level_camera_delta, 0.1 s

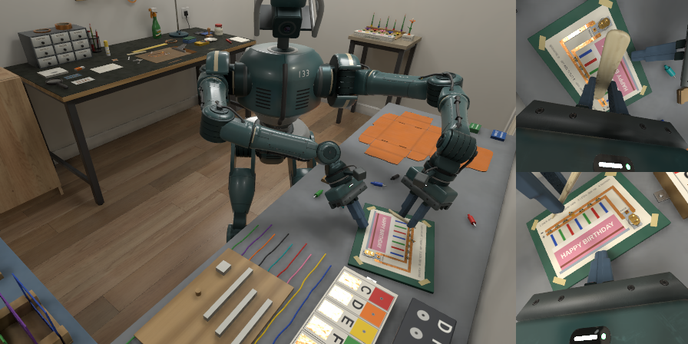R 295 612 656, 48 73 -49, -71 1 -70, 0. L 387 559 619, -26 96 -6, -40 -5 91, 23. Base. Camera 635, 2 57 82, 100 -3 0

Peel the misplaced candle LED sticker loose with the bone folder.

R500507500501500501500 L502499500497518504477 B500500500
